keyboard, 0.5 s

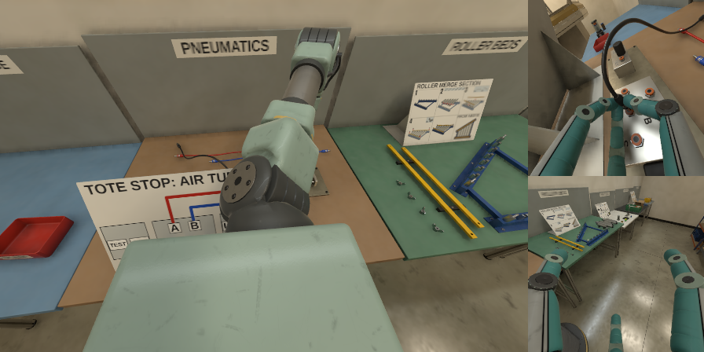R 326 134 -412, 79 35 50, 36 41 -84, 142, tips 0 -82 147, 71 41 147, -71 41 147. L -104 486 406, -91 36 -18, -20 -4 98, 4, tips 0 20 145, 4 -2 147, -5 -1 147. Base. Head 85 49. Camera 580, 0 75 66, 100 0 0

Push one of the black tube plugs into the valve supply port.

R> w1 L> r10 w2 k5 l1 z19 thumb 0 5 4 index 5 -3 7 middle -5 -3 7
